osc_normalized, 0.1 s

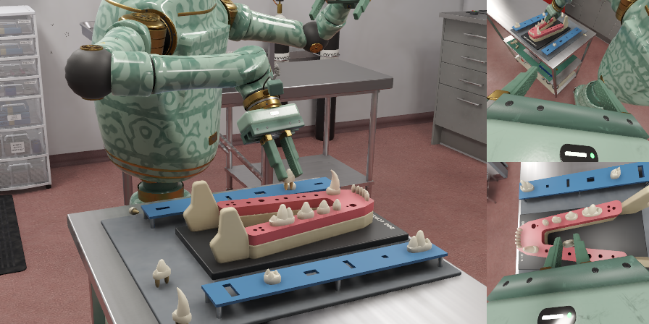R 470 -457 126, 48 -38 -79, -64 -77 -1, 22. L 434 133 341, -18 -82 -54, -96 26 -8, 110. Base. Camera 737 -1560 531, -29 90 -32, 95 31 1

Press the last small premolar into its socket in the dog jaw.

[0.019, 0.047, -0.017, -0.001, 0.005, -0.046, 1.00, 0.000, 0.000, 0.000, 0.000, 0.000, 0.000, -1.00, 0.000, 0.000, 0.000]
